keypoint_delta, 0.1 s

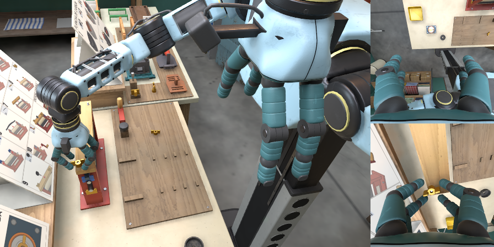R -241 622 482, 0 100 -2, 100 0 6, 27, tips 19 -23 131, 19 21 129, -19 19 131, -19 -17 129. L 98 217 233, 0 100 0, -22 0 98, 112, tips 19 66 131, 19 -66 131, -19 -66 131, -19 66 131. Base. Camera 1636, 5 69 72, 100 -7 0

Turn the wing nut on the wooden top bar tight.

R501497492491500504506501505t500497500i500505501m500504501r500491502 L500500498500501501500501501 B500500500
